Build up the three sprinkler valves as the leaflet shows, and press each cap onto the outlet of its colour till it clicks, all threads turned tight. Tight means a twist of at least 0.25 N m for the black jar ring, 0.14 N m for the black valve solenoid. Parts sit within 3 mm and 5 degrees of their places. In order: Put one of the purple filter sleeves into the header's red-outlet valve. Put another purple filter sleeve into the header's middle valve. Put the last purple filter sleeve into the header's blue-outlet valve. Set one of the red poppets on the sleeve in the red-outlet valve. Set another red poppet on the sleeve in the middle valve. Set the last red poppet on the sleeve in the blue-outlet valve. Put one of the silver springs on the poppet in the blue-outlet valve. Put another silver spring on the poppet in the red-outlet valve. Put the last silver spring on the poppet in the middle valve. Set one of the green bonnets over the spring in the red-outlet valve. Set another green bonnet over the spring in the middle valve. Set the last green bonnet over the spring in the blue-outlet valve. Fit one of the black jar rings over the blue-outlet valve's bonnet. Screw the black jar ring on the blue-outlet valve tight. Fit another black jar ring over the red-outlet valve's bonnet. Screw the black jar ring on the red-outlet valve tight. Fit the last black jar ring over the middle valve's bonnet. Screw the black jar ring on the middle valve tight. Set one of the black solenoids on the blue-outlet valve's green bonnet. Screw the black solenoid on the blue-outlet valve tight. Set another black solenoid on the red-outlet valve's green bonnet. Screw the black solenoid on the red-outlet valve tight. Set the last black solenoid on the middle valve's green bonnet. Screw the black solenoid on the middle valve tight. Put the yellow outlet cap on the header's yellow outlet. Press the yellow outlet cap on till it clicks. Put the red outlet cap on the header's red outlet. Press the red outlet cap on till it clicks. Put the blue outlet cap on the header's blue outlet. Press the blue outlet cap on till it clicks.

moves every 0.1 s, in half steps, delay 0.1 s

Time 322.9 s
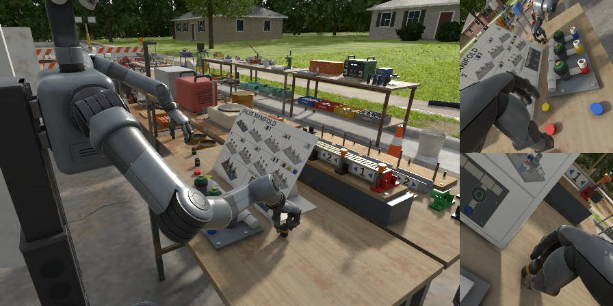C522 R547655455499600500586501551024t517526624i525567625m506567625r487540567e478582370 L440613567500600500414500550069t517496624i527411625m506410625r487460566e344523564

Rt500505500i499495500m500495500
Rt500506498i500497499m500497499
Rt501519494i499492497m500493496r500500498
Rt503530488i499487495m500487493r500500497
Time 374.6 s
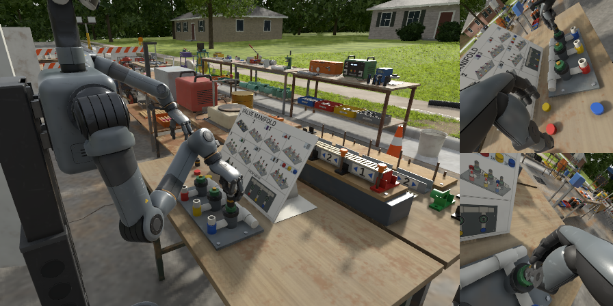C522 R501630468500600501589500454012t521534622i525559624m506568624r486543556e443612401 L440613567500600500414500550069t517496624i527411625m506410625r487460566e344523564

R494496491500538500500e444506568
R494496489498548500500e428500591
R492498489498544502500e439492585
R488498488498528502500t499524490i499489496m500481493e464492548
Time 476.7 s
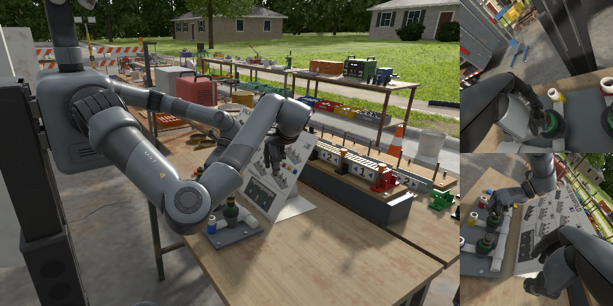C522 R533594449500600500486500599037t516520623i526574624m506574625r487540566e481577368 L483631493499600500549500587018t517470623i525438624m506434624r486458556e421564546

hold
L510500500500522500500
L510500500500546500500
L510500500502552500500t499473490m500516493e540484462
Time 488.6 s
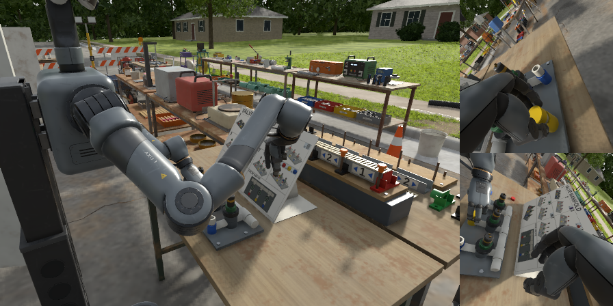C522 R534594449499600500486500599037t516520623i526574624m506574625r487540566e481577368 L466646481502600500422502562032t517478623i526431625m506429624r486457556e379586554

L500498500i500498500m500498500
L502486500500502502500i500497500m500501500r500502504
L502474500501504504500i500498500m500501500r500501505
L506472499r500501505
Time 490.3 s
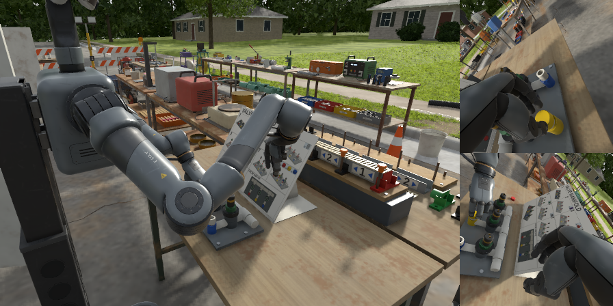C522 R534594449499600500486500599037t516520623i526574624m506574625r487540566e481577368 L467641481500600500422500563021t517472623i525435624m506435624r487460566e382583556

L498504500t500496500i500504500m500504500
L500508502t500496500i500504500m500504500
L500510500t500496500i500504500m500504500
L500510500t500498500i500499500m500504500
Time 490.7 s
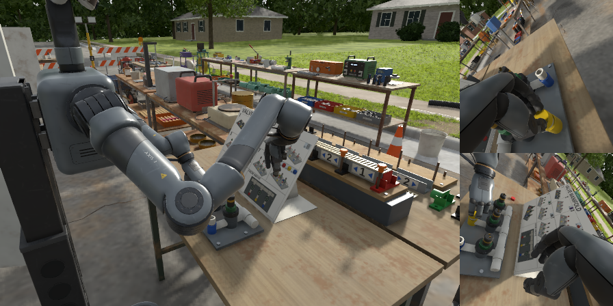C522 R534594449499600500486500599037t516520623i526574624m506574625r487540566e481577368 L467642481500600500423500563012t517469624i525440624m506440624r487460566e382583555

L498514502t500500499m500504501
L498520502m500504501
L500522502m500503501e502502498
L498524502t500499500m500502502e500502498
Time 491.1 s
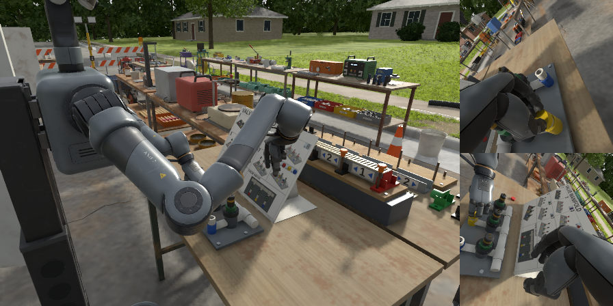C522 R533594449500600500486500599037t516520623i526574624m506574625r487540566e481577368 L467642481501600500423500564011t516471623i525439624m506448623r487460566e383583555

L497528505t501496500i500501500m500497502e497506496
L497530505t501490498i500504499m500499500r500500498
Lt502484496i499507498m500501499r500500497
Lt502483496m500503499
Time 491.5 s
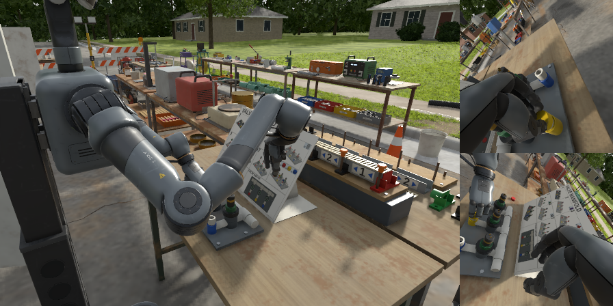C522 R533594449500600500486500599037t516520623i526574624m506574625r487540566e481577368 L467642481501600501423500564010t516471623i525440624m506448622r487460565e383583555

L499530504t502484496r500500497
Lr500500497
hold
L501532504r500500497
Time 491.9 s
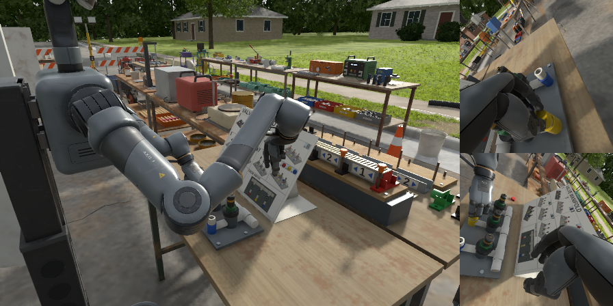C522 R533594449500600500485500599037t516520623i526574624m506574625r487540566e481577368 L467643481501600501423500563007t516469623i525440624m506451621r487460562e383583555

L501534504
hold
Lr500499498
hold
hold
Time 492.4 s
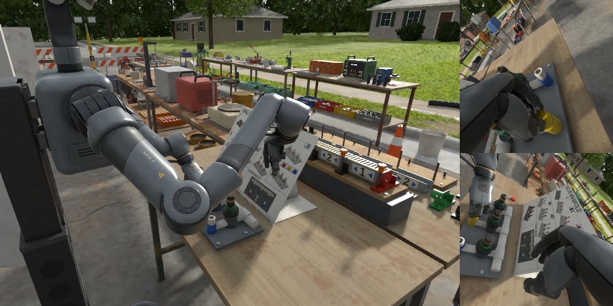C522 R533593449500600500486500599037t516520623i526574624m506574625r487540566e481577368 L467643481501600501423500563007t515469623i525440624m506451621r487459558e383583555

L501522504t503488497i500504499m500497501
L499512506t502497499i500497500m500488503r500501503
L499502504t502509501i501489500m500480503r500501508
L499494504t501513501i501487500m500482502
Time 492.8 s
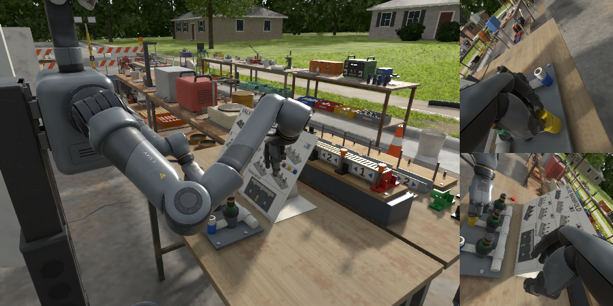C522 R534594449499600500486500599037t516520623i526574624m506574625r487540566e481578368 L467642481500600501423499563012t516468623i525436624m506443623r487460561e382583556

L498490502t501515501i501488500m500480502r500500506
L498490500t500508500i501495500m500485501
L498494500t500503500m500494500
L500498500500498500500
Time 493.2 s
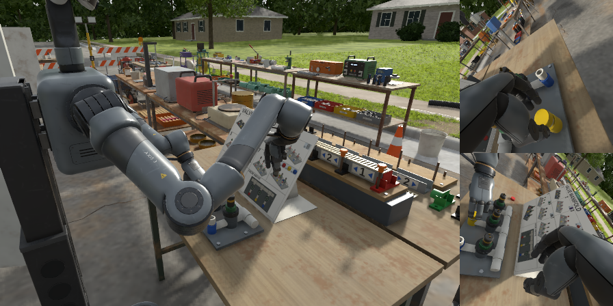C522 R534594449500600500486500599037t516520623i526574624m506574625r487540566e481577368 L466640481500600500423500563041t517482623i526425624m506423625r487460567e382582557

Lm500502500
Lt500499500
L500504500500502500500m500501500
L500508500
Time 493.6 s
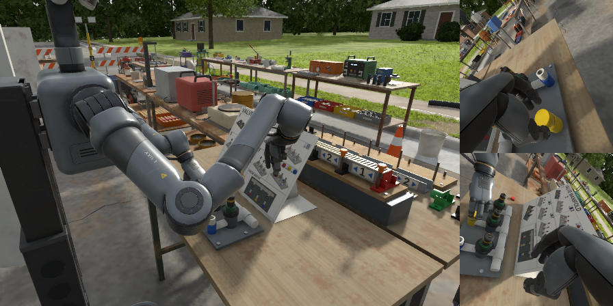C522 R534594449499600500486500599037t516520623i526574624m506574625r487540566e481577368 L467641482500600500422499563040t517481624i526425624m506425624r487460567e382582556

L500512500
L498516500
L500516500
L500514500
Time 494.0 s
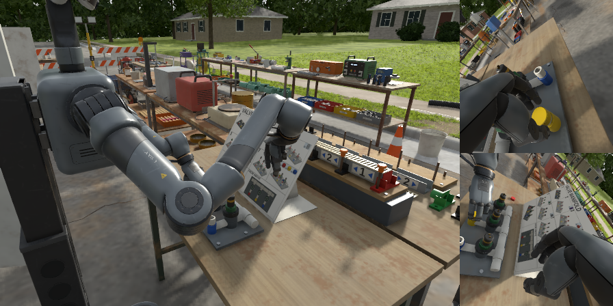C522 R534594449499600500486500599037t516520623i526574624m506574625r487540566e481577368 L467644482500600500423499563039t517481624i526425624m506425624r487460567e382583556

L500510500
L500506500
hold
hold
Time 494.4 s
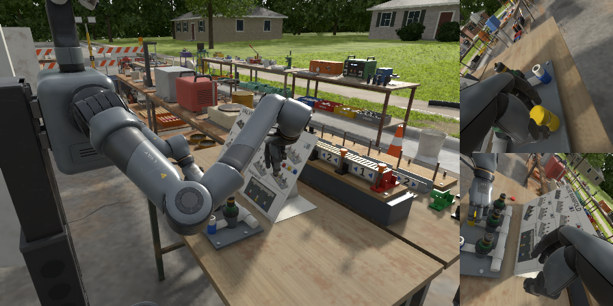C522 R534594449499600500486500599037t516520623i526574624m506574625r487540566e481577368 L467645482500600500423499563039t517481624i526425624m506425624r487460567e382584555

hold
Lt500495500i500504500m500505500
hold
Li500504500
Lt500496500i500504500m500505500
Lt500496500i500504500m500499500
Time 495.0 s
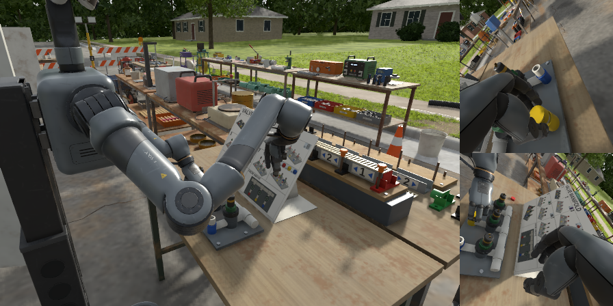C522 R534594449499600500486500599037t516520623i526574624m506574625r487540566e481577368 L467645482500600500423499563030t517476624i526430625m506430625r487460567e382584555

Lt500496500i500499500m500499500
Lt500497499i500501499m500502499r500500499
Lr500500497
Lt500497499i500503499m500504499
L500498500i500503500r500500497
L498496500
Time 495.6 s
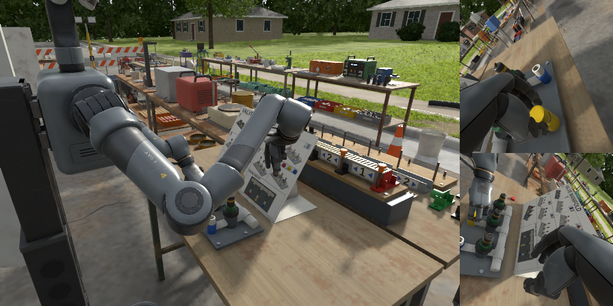C522 R534594449499600500486500599037t516520623i526574624m506574625r487540566e481577368 L467645482500600500423499563029t517475623i526430624m506430624r487460564e382584555

L498494500r500499498
hold
L500496500
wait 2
Lt500498500i500501500m500501500
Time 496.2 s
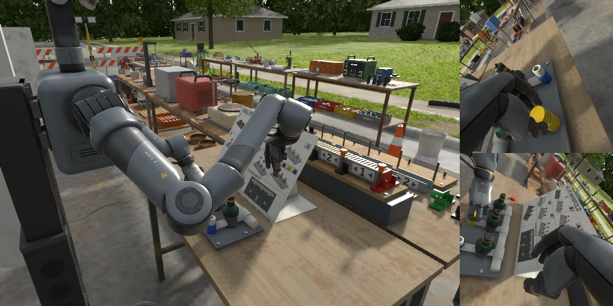C522 R534594449499600500486500599037t516520623i526574624m506574625r487540566e481577368 L467645482499600501423499563029t517475623i526430625m506430625r487459562e382583555

L500498500500498500500t500499500i500499500m500499500
Lt500501500
L498498500t500502500i500498500m500498500
L498498500500498500500t500503500i500498500m500498500
L500500500t500503500i500497500m500497500
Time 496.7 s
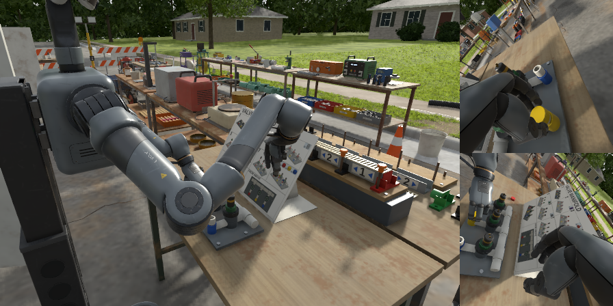C522 R534594449500600500486500599037t516520623i526574624m506574625r487540566e481577368 L467644482500600500422499563031t517476624i526429625m506428625r487459562e382584555

Lt500508500i501494500m500494500r500500502
L500498500r500501503
L496476503r500501504
L491454508500502500500
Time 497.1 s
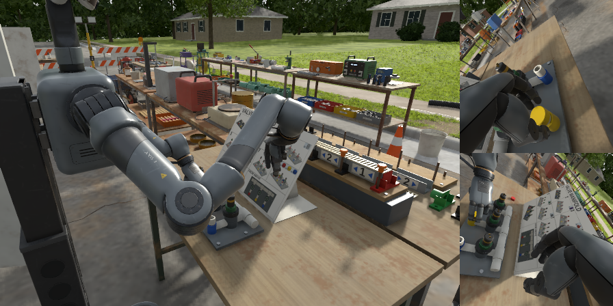C522 R534594449499600500486500599037t516520623i526574624m506574625r487540566e481577368 L466644482499600500422499562045t517484624i526422625m506422625r487460564e381583556

L471450530500498500500
L447458555500492500500r500500501
L432478570500488500500
L425496575500486500500
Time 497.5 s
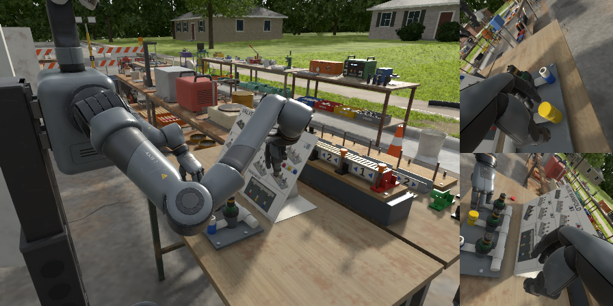C522 R534594449499600500486500599037t516520623i526574624m506574625r487540566e481577368 L461634488500600501420500560047t517485624i526422625m506422625r487460566e374577561

L428508581500486500500
L437514585500484500500e412424511
L448516591500482502500
L460516597500482502500
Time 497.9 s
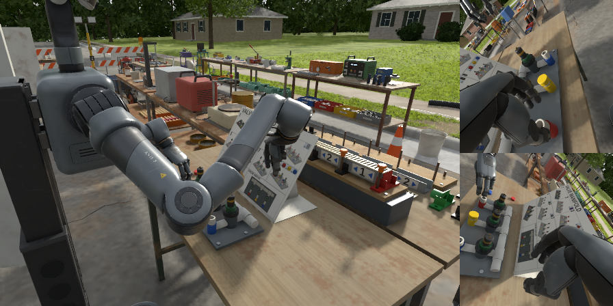C522 R534594449499600500486500599037t516520623i526574624m506574625r487540566e481577368 L443635509500600500413500549047t517485624i526422625m506422625r487460567e348558565

L471518603500482500500
L483518605500482500500
L496518605500480500500
L508516606500480500500
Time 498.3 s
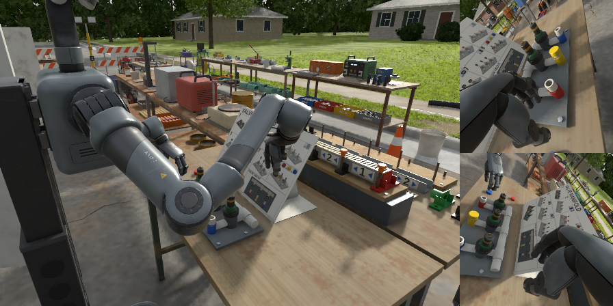C522 R534594449499600500486500599037t516520623i526574624m506574625r487540566e481577368 L438639532500600500407500536047t517485624i526422625m506422625r487460567e342546565

L520516604500482500500
L530514602500482500500
L537514599500482502500
L544514593502482502500
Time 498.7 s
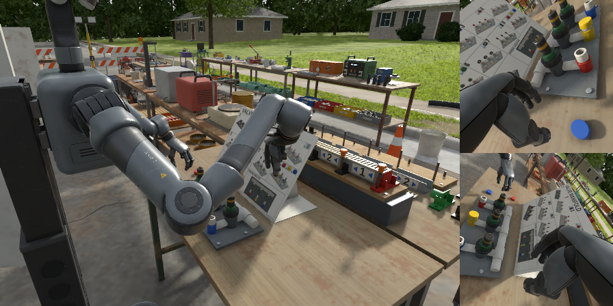C522 R534594449500600500486500599037t516520623i526574624m506574625r487540566e481577368 L443643555500600499403500522047t517485624i526422625m506422625r487460567e346546567

L546512581502484500500
L541512567502486500500
L532516549502488500500
L522518532500490500500
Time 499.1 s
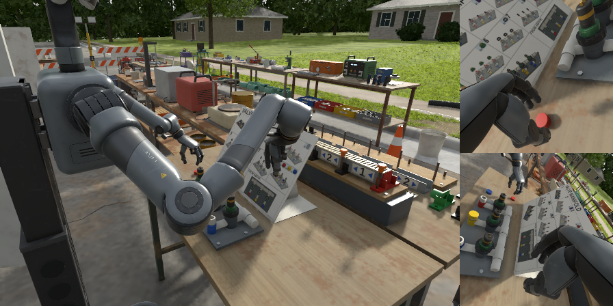C522 R534594449500600500486500599037t516520623i526574624m506574625r487540566e481577368 L452646572499600500401499511047t517485624i526422625m506422625r487460567e354551568

L511510516
L503504506
hold
hold
